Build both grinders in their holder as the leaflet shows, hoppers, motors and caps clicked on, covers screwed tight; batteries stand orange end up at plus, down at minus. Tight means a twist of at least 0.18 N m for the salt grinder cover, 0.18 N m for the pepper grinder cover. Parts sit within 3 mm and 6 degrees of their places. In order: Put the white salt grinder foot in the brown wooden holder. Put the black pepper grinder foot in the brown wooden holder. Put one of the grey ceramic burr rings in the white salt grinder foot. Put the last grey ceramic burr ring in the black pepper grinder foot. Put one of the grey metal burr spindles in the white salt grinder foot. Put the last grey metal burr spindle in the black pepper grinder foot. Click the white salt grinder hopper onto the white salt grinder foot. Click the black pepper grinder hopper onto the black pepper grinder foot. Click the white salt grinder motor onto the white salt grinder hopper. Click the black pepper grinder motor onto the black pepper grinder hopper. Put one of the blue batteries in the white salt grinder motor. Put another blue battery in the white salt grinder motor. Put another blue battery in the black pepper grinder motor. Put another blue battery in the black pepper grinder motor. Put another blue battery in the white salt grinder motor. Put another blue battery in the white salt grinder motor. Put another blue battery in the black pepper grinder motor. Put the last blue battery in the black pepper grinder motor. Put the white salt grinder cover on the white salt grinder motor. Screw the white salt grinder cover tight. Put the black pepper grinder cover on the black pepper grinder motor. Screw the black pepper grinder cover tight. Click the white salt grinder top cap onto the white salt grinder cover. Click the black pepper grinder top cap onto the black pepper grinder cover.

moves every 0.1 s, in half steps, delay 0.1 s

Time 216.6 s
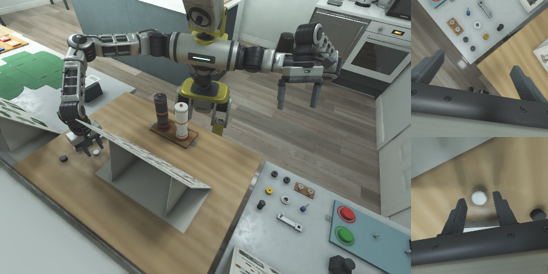C549 R398673373500600500435500424044e388597442 L585604376507588453401500485110e632596432

R500516500
hold
hold
hold
R500500500500500500473
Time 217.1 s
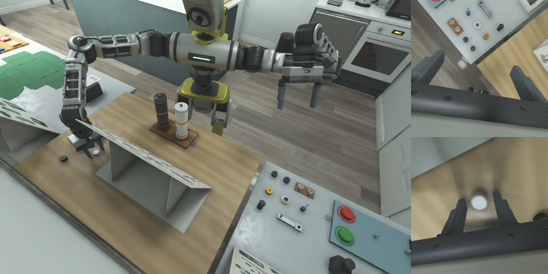C549 R398676373500600500435500424044e388598441 L585604376507588453401500485110e632596432

hold
hold
hold
R493488510
R477470527
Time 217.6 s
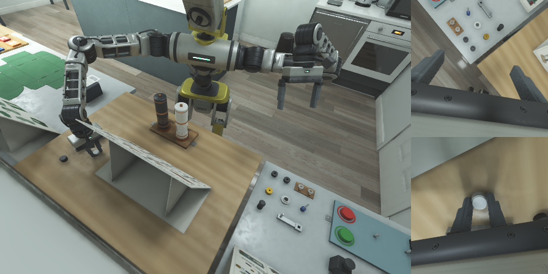C549 R398676374500600500435500424024e388598441 L585604376507588453401500485110e632596432

R468454553
R465446582
R485442594500492500500
R519438591500480500500e479496592
R554434579502468501500e489496566
